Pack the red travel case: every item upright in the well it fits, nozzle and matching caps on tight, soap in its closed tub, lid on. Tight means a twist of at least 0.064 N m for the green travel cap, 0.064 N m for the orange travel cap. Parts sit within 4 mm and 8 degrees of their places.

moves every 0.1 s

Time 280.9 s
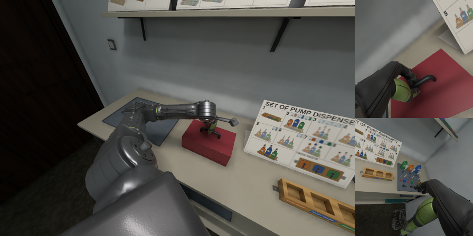C541 R610529199500600500585500553096t515488623i521606624m504606625r487607622l472604602e592537135 L544614358501600500451500413006t515463624i524443625m507442625r490457556l478459551e456579350 E558540

hold
hold
L499500500t501490497i499505498m499505498
Lt500501500i500501500m500501500
Lt500502500i500498500m500497500
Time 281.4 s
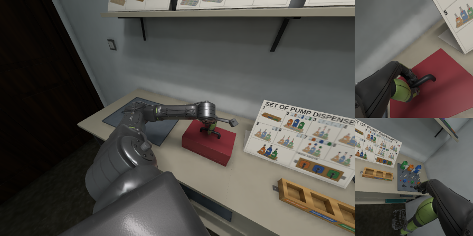C541 R610529199500600500585500553096t515488623i521606624m504606625r487607622l472604602e592537135 L544615358501600500451500413004t515463624i523444625m506443625r490457556l478459551e456579350 E558540

Lt500504500i500495500m500495500
Lt500506500i500493500m500493500r500501502l500501501
Lm500496500r500503503l500502505
Lr500502506
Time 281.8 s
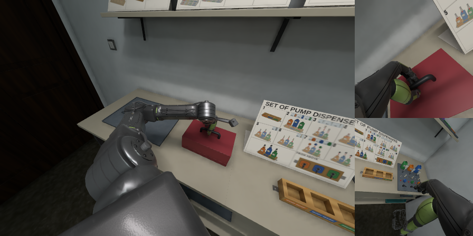C541 R611529199500600500585500553096t515488623i521606624m504606625r487607622l472604602e592537135 L544615358501600500451500413016t515468624i524438625m506437625r490458557l478459551e456579350 E558540

Lm500499500r500501504
L499495499l501500502e499494502
L499489499r500500502l501500502e500492503
L499484499e501495502
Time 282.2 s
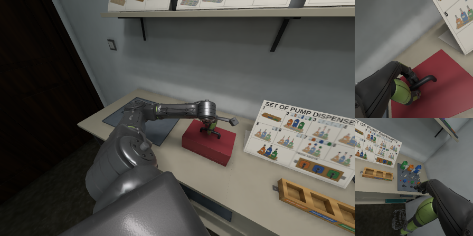C541 R611529199500600500585500553096t515488623i521606624m504606625r487607622l472604602e592537135 L544613358501600500451500413019t515470624i524436625m506436625r490460562l479461556e456577351 E558540

L499483499r500500502l500500502e502497502
L499483498r500500502l500500502e502497502
L498483496r500500502e502497502
L496478492r500500502e504497502
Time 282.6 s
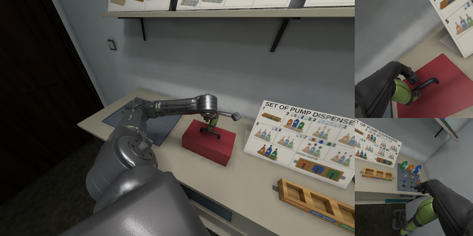C541 R611529199500600500585500553096t515488623i521606624m504606625r487607622l472604602e592537135 L544606357501600500451501413019t515470624i524436625m506436625r490460565l478461559e457576352 E558540

L495472487e504495504
L494470485e507494504
L494474487500500500500e508496503
L496482491
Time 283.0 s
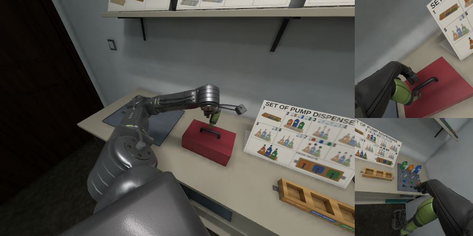C541 R611529199500600500585500553096t515488623i521606624m504606625r487607622l472604602e592537135 L541594352502600500451501413019t515470624i524436625m506436625r490460566l478461559e460573353 E558540

L498491496
hold
hold
hold
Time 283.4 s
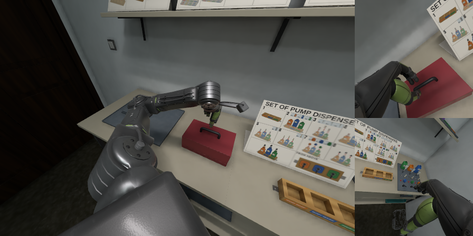C541 R611529199500600500585500553096t515488623i521606624m504606625r487607622l472604602e592537135 L541592351502600500451501413019t515470624i524436625m506436625r490460566l478461559e461573353 E558540

hold
L499499499
hold
hold
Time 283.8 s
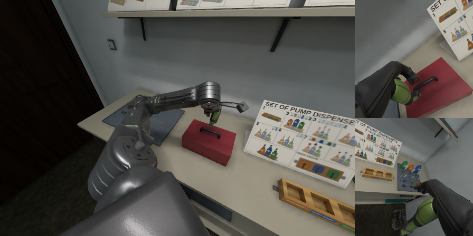C541 R611529199500600500585500553096t515488623i521606624m504606625r487607622l472604602e592537135 L541592351501600500451501413019t515470624i524436625m506436625r490460566l478461559e461573353 E558540

hold
hold
hold
hold
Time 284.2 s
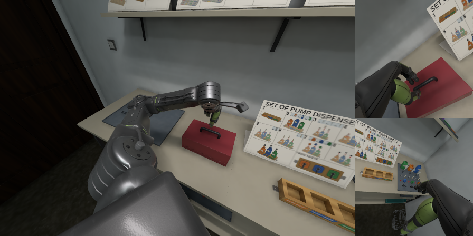C541 R611529199500600500585500553096t515488623i521606624m504606625r487607622l472604602e592537135 L541592351501600500451501413019t515470624i524436625m506436625r490460566l478461559e461573353 E558540

done
